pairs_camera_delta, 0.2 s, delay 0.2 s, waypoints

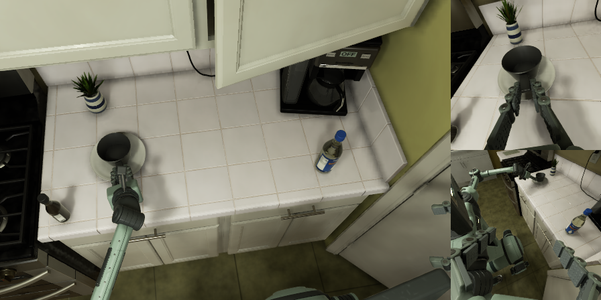R 426 175 788, -76 16 63, 37 -70 62, 116. L -311 65 1141, -31 -41 86, 93 -32 18, 20. Camera 1108, 2 -46 -89

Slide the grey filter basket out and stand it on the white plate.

R: position x=+0 y=+0 z=+0 | L: position x=+0 y=+9 z=+13 rotation rx=+0.0 ry=+0.0 rz=+0.1 grip=-19
